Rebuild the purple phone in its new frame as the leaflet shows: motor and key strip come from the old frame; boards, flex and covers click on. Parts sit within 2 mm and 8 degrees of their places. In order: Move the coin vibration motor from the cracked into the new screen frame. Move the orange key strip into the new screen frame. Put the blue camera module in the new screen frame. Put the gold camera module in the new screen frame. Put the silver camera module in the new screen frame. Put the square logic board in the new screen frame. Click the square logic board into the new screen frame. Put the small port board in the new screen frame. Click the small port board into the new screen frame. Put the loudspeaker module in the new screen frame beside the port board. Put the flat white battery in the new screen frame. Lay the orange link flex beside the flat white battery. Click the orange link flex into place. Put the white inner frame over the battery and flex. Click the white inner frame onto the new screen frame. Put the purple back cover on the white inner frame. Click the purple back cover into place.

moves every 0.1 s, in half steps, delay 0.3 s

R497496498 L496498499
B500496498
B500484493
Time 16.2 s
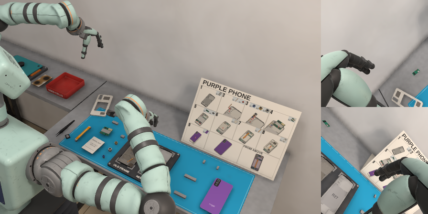C541 R500694445499600500554500584081t513490603i518589604m503590605e509672357 L447657514500600500447500415080t513510603i518411604m503410605e364629514

B499469487
L512496489 B499457482
B499448478
B498443476
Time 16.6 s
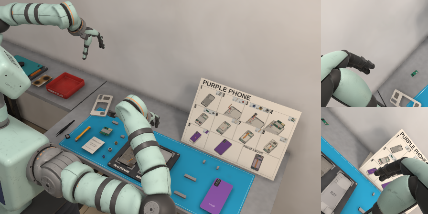C541 R504693440500600499555500583081t513490603i518589604m503590605e514672351 L452658511501600499445500416080t513510603i518411604m503410605e372629511

B498443476
B498449478
R488494505 B499459482
B499472488
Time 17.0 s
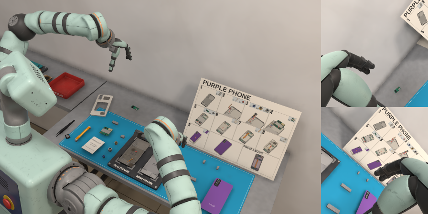C541 R528694416499600500561500579081t513490603i518589604m503590605e529672328 L483658490499600500439500421080t513510603i518411604m503410605e398629498

B500487494
hold
hold
hold
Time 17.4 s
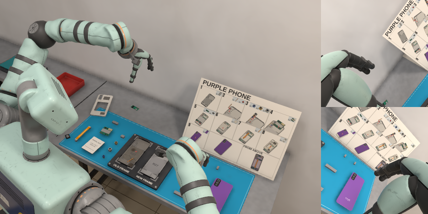C541 R539694402499600501564500577081t513490603i518589604m503590605e536670316 L496657478499600500436500423080t513510603i518411604m503410605e412630491

hold
hold
hold
hold
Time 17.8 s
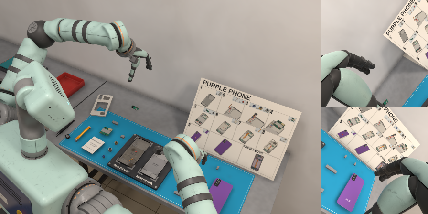C541 R537693404500600500564500577081t513490603i518589604m503590605e536672316 L494658480500600500436500423080t513510603i518411604m503410605e412629490

hold
hold
hold
Lm500503500
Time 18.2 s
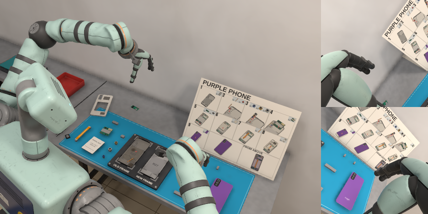C541 R538694404499600500564500577081t513490603i518589604m503590605e536672316 L495657479500600500436500423080t513510603i518411604m503410605e412629490

Li498500500m500520498
Li496500500m500543483
Li496500500m501547463
Li497500500m502530463
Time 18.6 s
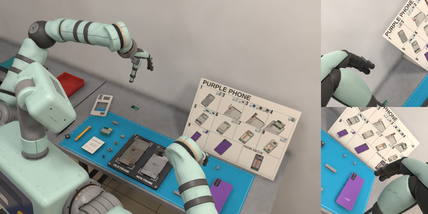C541 R538694404499600500564500577081t513490603i518589604m503590605e536672315 L495657479500600500436500423080t513510603i517411604m503416605e412629490

Lm502512476
hold
Lm500501495
L496498498t500499500i500501500
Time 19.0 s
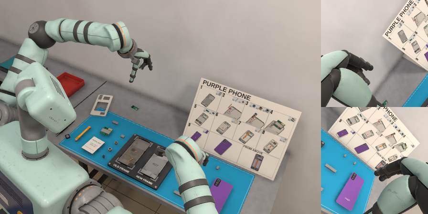C541 R538694404499600500564500577081t513490603i518589604m503590605e536672316 L495657479500600500436500423061t513510603i513411604m505462567e412629490

L496512498500502500500t500493501i500507501
L496532500500506500500t500490499i499511496
L494548499500508500500t500487494i500515489
L494558499500512500500t500487488i500513487
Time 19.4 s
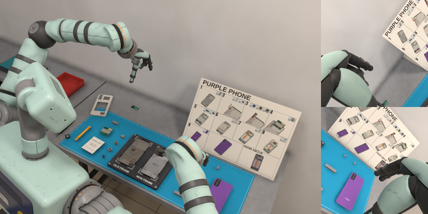C541 R538694404499600500564500577081t513490603i518589604m503590605e536672316 L495659479500600500436500423057t513508604i513414604m505463563e412630491

L495562497500514500500t500490488i501510491
L495562497500514500500t501490491i501510496
L493562496498514499500t501490496i501510499
L493562496498514499500t501490499i501511500
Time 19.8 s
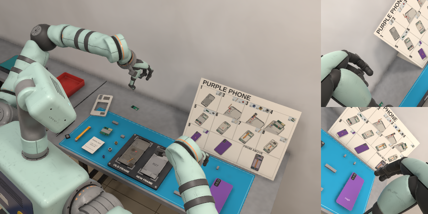C541 R538694404499600500564500577081t513490603i518589604m503590605e536672316 L495671479500600500430500429032t513492594i513432593m505463563e412636496

L495562497500514500500t500489500i500505500
L495562497500514500500t500492500i500505500
L495562497500514500500t500499500i500502499
L494562499500514500500t500495497i502513494m500500498
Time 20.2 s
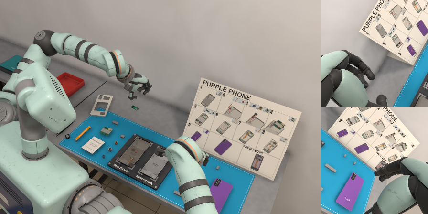C541 R538694404499600500564500577081t513490603i518589604m503590605e536672315 L494686478500600500422500437015t514481591i514443592m505463562e411645501

L494564499498512499500t500502500i500501500m500501500
L495564497498512499500t500498499i500501500e499560520
L495562497500514500500t500500501i499495503m500500501e498556517
L495562497500514500500e494552515
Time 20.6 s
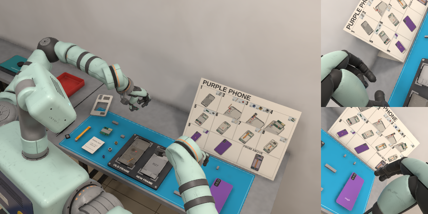C541 R538694404499600500564500577081t513490603i518589604m503590605e536672315 L494700478500600500416500445006t514475590i516451589m505463561e410655506

L493562496500514500500
L495562497500514500500i500499500
L495562497501514498500
L495562497501514498500
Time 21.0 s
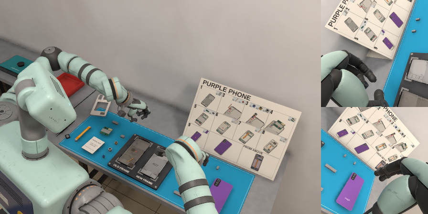C541 R538694404499600500564500577081t513490603i518589604m503590605e536672315 L493715477499600500411499454008t514475591i515446592m505464562e410667509

L494562499500514500500
L494562499498512499500
L495562497498512499500
L495562497500514500500
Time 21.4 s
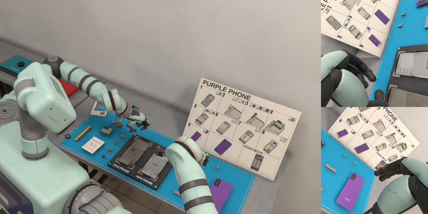C541 R538694404499600500564500577081t513490603i518589604m503590605e536672315 L492729477500600500407500464008t514475591i515446592m505464562e408678510

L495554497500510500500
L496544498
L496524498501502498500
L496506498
